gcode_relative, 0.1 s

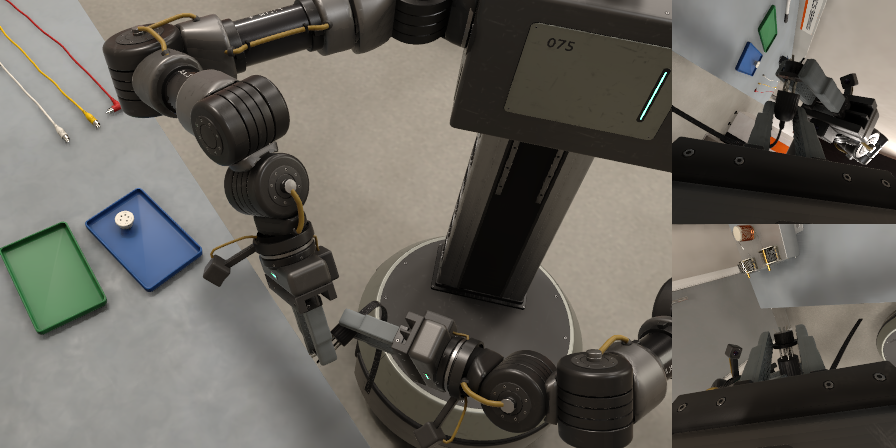R 558 -277 228, 50 44 -75, -57 -49 -66, 29. L 524 -243 238, -28 -92 -25, 15 -30 94, 24. Camera 970 -211 1095, -56 -8 -82, -22 97 5

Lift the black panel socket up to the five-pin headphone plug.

T1 G91 G1 X0.0 Y0.0 Z0.0 A0.0 B0.0 C0.0 S0.6
T2 G91 G1 X1.6 Y-0.6 Z-0.2 A0.0 B0.0 C0.0 S0.0
